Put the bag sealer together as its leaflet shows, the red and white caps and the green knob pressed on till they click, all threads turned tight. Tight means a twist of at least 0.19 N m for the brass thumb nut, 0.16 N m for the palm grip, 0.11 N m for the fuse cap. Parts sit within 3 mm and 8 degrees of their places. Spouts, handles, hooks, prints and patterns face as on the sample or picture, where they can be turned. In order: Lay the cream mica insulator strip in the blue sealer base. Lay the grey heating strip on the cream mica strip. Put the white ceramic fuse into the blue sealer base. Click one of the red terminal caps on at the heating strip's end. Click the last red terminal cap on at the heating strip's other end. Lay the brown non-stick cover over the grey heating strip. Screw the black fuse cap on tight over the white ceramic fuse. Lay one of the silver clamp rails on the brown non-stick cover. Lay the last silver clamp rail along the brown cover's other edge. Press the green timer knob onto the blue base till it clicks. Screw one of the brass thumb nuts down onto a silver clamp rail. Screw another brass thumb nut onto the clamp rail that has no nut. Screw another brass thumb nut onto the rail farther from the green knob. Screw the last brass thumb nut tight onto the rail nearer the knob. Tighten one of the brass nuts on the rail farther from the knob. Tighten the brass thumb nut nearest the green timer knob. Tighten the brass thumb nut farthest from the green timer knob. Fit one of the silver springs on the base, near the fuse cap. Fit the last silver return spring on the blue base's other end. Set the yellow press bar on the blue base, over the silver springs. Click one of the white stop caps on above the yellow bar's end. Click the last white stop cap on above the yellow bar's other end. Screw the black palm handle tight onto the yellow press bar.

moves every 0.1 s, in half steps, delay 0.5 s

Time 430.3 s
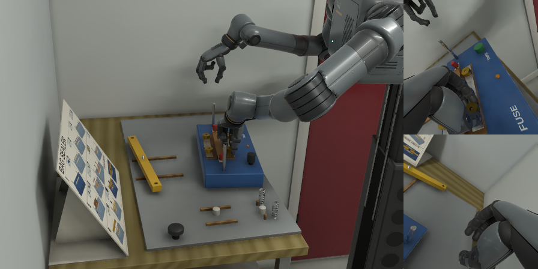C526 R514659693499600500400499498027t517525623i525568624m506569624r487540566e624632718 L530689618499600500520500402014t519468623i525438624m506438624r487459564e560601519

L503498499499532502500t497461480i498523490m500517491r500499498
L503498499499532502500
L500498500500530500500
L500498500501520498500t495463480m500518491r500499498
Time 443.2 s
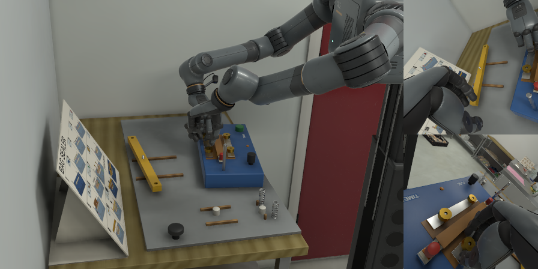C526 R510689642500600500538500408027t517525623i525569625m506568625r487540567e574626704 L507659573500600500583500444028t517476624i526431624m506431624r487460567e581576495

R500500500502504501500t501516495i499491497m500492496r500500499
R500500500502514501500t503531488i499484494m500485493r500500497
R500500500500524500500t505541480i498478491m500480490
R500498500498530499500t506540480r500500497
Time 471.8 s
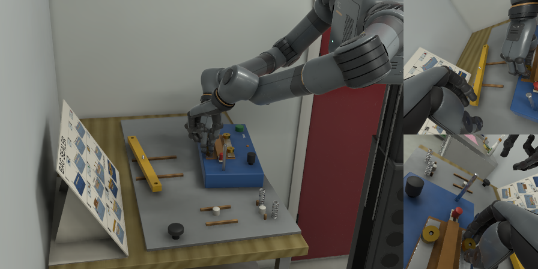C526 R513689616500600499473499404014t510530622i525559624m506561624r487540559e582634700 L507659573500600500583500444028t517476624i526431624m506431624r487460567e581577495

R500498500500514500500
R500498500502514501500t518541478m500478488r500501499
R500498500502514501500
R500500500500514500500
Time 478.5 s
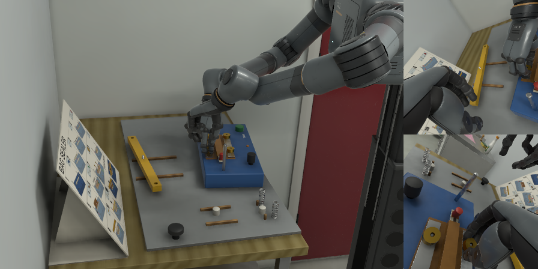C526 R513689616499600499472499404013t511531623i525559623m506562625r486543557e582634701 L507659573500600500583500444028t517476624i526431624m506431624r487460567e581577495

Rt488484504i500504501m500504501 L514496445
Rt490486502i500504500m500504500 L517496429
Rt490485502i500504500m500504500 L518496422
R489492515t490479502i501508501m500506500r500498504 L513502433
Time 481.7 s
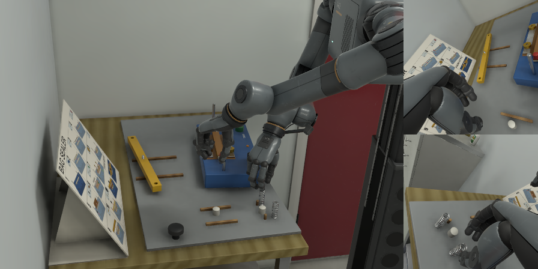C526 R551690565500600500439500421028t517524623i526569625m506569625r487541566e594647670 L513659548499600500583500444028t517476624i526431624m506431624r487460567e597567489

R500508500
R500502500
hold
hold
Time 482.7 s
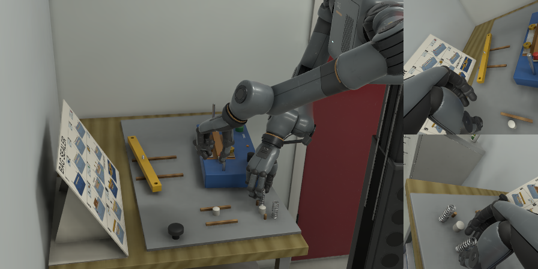C526 R550698566500600499438499421028t517524623i526569624m506569625r487541566e596648670 L513659548499600500583500444028t517476624i526431624m506431624r487460567e597567489

Ri500495500
Rt500503500i500495500m500495500
Rt500503500i500495500m500495500
Rt500503500i500495500m500495500
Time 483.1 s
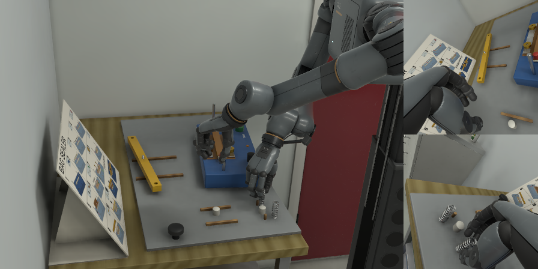C526 R550698566500600499439499421021t517527623i525565625m506564624r487541566e596648670 L513659548499600500583500444028t517476624i526431624m506431624r487460567e597567489

Rt500499500i500500499m500497500
Rt500504499i500498499m500499499
Rt501509498i500497499m500498498r500500498
Rt501512497i500495499m500497498r500500497
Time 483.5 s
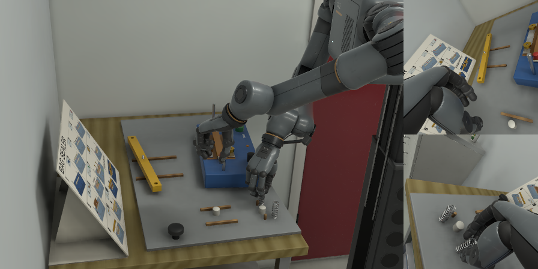C526 R550698566500600499438499421013t517530623i525560625m506558625r487541566e596648670 L513659548499600500583500444028t517476624i526431624m506431624r487460567e597567489

Rm500496498
Ri499494498m500495498r500500497
Rr500500497
hold
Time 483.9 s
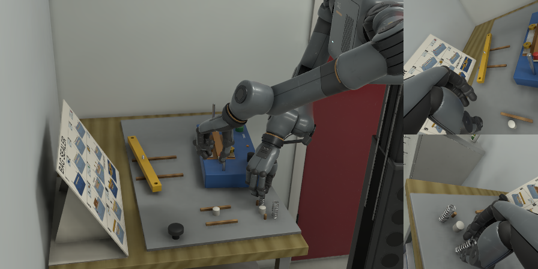C526 R550698566500600499439499421011t517529623i525558624m506556625r487541566e596648670 L513659548499600500583500444028t517476624i526431624m506431624r487460567e597567489

Rr500500497
hold
hold
Rr500501498
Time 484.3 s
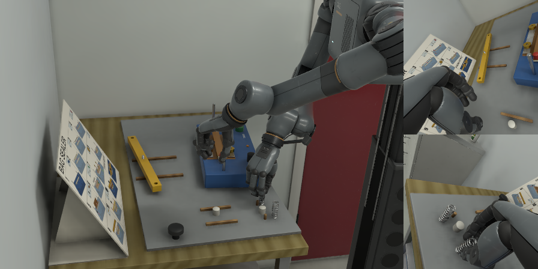C526 R550698566500600499439499421009t517531623i524558625m506556624r487541562e596648670 L513659548499600500583500444028t517476624i526431624m506431624r487460567e597567489

hold
R500490500
R499474502r500501499
R492448507
R481426518500502500500
R469414530
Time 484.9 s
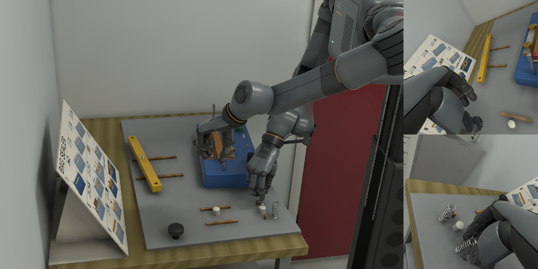C526 R550698566500600499438499421009t517531623i524558625m506556624r487541558e596648670 L513659548499600500583500444028t517476624i526431624m506431624r487460567e597567489

R458414540501502498500e457482527
R448420547503504499500e451478530
R442424551
R439432556500502500500
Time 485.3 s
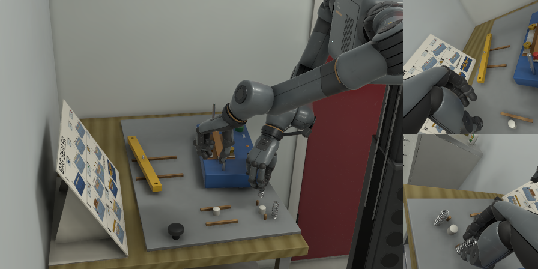C526 R549690567499600499438499421009t517531623i524558625m506556624r487542557e595648671 L513659548499600500583501444028t517476624i526431624m506431624r487460567e597567489

R438438560500504500500
R443450553
R454468543500502500500
R470486528
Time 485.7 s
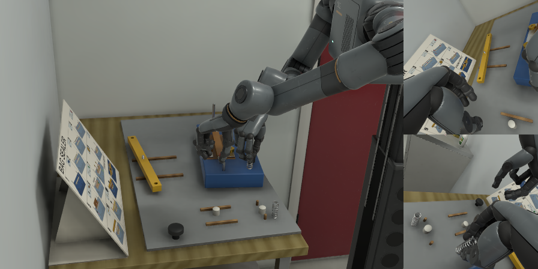C526 R537669577500600500436499423009t517531623i524558625m506556624r486542557e586643678 L513659548499600500583500444028t517476624i526431624m506431624r487460567e597567489

R489496510
hold
hold
hold
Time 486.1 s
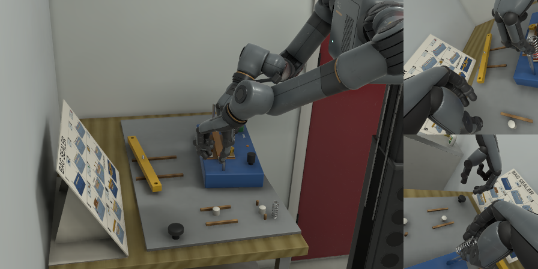C526 R525659589500600499435499424009t517531623i524558625m506556624r486542557e581640683 L513659548499600500583501444028t517476624i526431624m506431624r487460567e597567489

R500502500
R496508498501500498500
R495514496500500496500
R497516497
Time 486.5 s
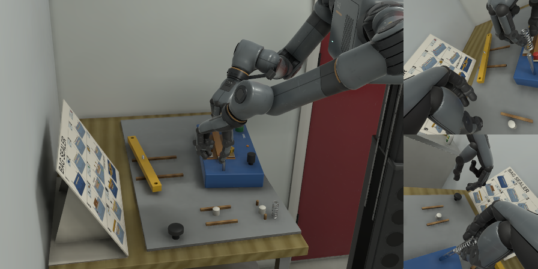C526 R524658590500600499435499424009t517531623i524558625m506556624r486542557e580640684 L513659548499600500583500444028t517476624i526431624m506431624r487460567e597567489

R500516500
R501512503
R499508502
R500508500
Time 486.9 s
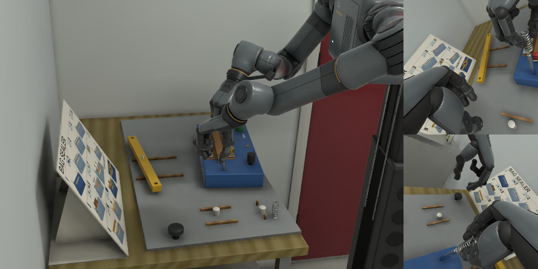C526 R523659590501600500435500424009t517531623i524558625m506556624r486542557e580640684 L513659548499600500583500444028t517476624i526431624m506431624r487460567e597567489

R500508500
hold
hold
hold
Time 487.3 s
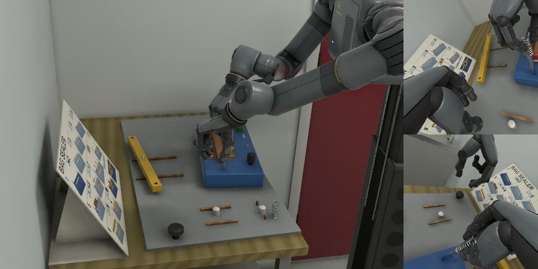C526 R523662590501600499435500424009t517531623i524558625m506556624r486542557e581640684 L513659548499600500583500444028t517476624i526431624m506431624r487460567e597567489

R500518500
R500538500
R502554501
R502562501
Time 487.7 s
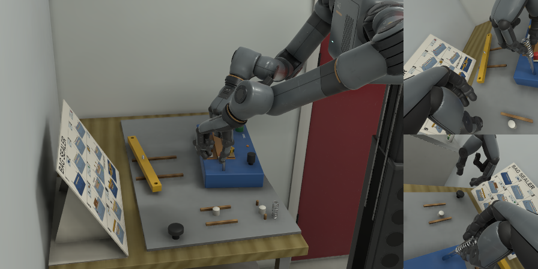C526 R523664590501600499435500424009t517531623i524558625m506556624r486542557e581640684 L513659548499600500583500444028t517476624i526431624m506431624r487460567e597567489

R500562500
R501556498
R502542501
R500526500
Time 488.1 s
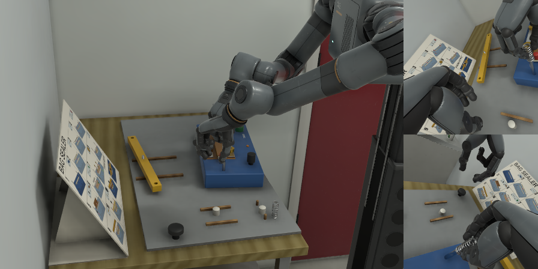C526 R523669590501600499435500424009t517531623i524558625m506556624r486542557e582641684 L513659548499600500583500444028t517476624i526431624m506431624r487460567e597567489

R500512500
hold
hold
hold
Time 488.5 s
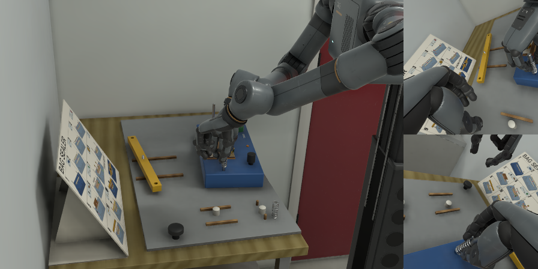C526 R523682590502600499435501424009t517531623i524558625m506556624r486542557e586642684 L513659548499600500583500444028t517476624i526431624m506431624r487460567e597567489

Rt501505499i500497499m500498499
Rt500499500i500499500m500499500
Ri500501500m500501500
Rt500499500i500502500m500502500
